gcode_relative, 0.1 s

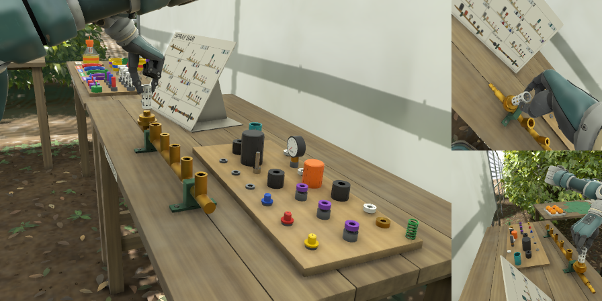R 431 179 159, 0 0 -100, 98 21 0, 10, tips 15 30 124, 16 66 125, 6 45 63, -10 43 56, -22 42 51. Base. Camera 95 -815 369, 48 81 -34, 87 -49 4

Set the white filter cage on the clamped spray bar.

G91 G1 X-0.9 Y-0.1 Z-1.2 A-0.2 B-0.2 C0.0 S0.0
